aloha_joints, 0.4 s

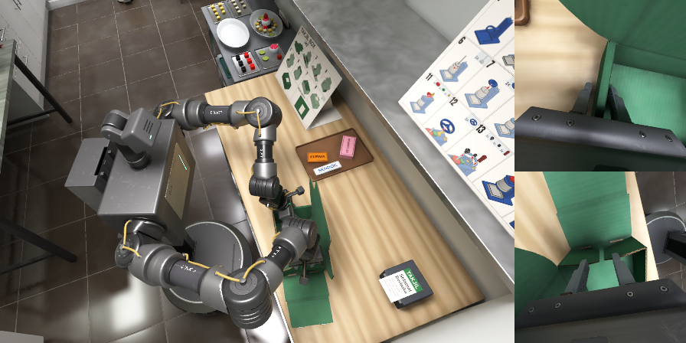R joints 112 25 -120 98 -67 16 63, 546 -222 88, 1 -1 -100, -99 -14 -1, 43. L joints 106 -9 -119 99 -67 -13 23, 529 -6 34, 43 5 -90, 11 -99 0, 32. Torso joints 695. Base. Camera 489 -530 1183, -9 53 -84, 100 2 -9
[1.843, -0.156, -2.078, 1.726, -1.170, -0.221, 0.407, 0.29, 1.952, 0.443, -2.103, 1.713, -1.168, 0.283, 1.098, 0.39, 0.695, 0.000, 0.000, 0.000]

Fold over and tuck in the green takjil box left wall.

[1.886, -0.192, -2.079, 1.729, -1.196, -0.223, 0.477, 0.66, 1.932, 0.438, -2.113, 1.696, -1.160, 0.281, 1.085, 0.40, 0.695, 0.000, 0.000, -0.001]
